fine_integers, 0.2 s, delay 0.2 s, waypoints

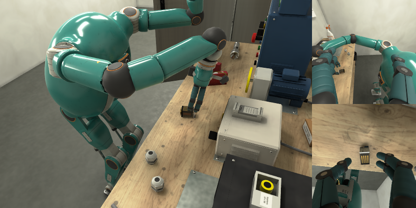R 523 -119 66, -20 -5 -98, 22 -97 0, 59, tips 0 -39 146, 12 37 147, -12 37 147. L 306 69 412, -8 -95 -29, -100 9 -3, 126, tips 0 75 145, 12 -74 147, -12 -74 147. Camera 702 -757 569, -36 70 -61, 91 42 -6
52323,-11860,6583,30773,3491,-3248,5914,0,-3884,14567,1152,3740,14667,-1151,3740,14667,30588,6949,41230,13294,-14985,10252,12610,0,7516,14544,1152,-7410,14652,-1152,-7410,14652

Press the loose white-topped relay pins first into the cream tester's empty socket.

52250,-11921,6358,30796,3505,-3102,5717,0,-3634,14567,1151,3609,14669,-1151,3608,14669,30564,6952,41275,13294,-14991,10255,12610,0,7516,14543,1151,-7410,14652,-1151,-7410,14652
